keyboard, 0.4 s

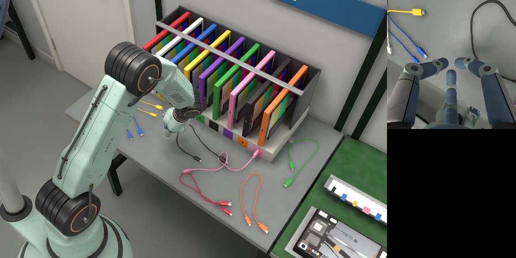R -98 1136 884, -32 91 27, 52 41 -75, 13, tips 0 -14 147, 13 7 146, -13 7 147. Base. Camera 1205, -1 79 62, 100 1 0

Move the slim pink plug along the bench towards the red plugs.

> d24 f2 s34 i3 q16 j4 x1
